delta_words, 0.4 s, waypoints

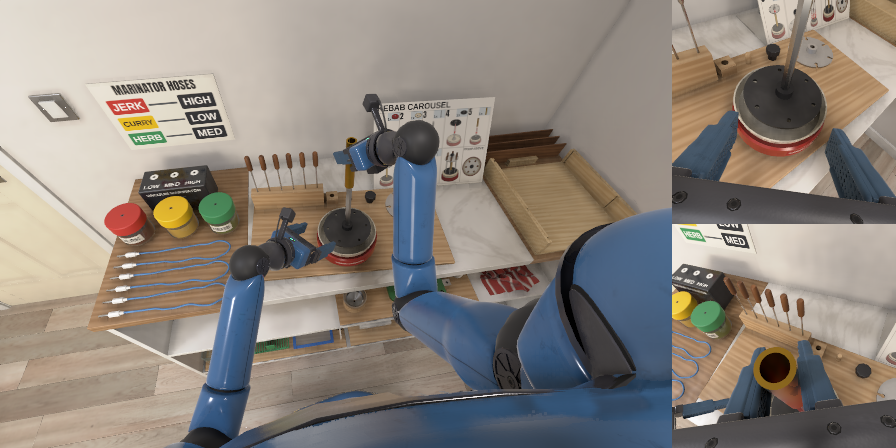R 22 462 535, -50 62 60, 77 0 64, 28. L -51 634 416, 52 56 65, 78 0 -63, 85. Base. Camera 1709, 0 81 59, 100 0 0

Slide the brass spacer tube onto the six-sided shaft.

R down 10 close 10 L right 0 B500500500
